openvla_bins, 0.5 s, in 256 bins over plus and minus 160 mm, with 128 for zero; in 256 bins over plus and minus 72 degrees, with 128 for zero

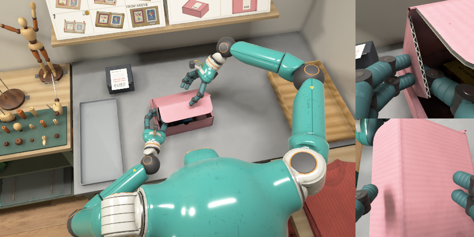R 44 -99 1193, -56 67 49, -24 -70 68, 84, tips 0 -51 146, 12 50 146, -12 50 147. L -85 -18 1237, 6 -80 60, 97 18 13, 0, tips 0 7 146, 12 -11 147, -12 -6 146. Base. Camera 1944, 1 -52 -85

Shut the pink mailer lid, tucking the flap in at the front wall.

118 139 136 128 128 127 171 128 128 128 128 128 128 128 128 128 128 128 128 128 128 128 0 128 127 127 128 128 128 128 128 128 128 128 128
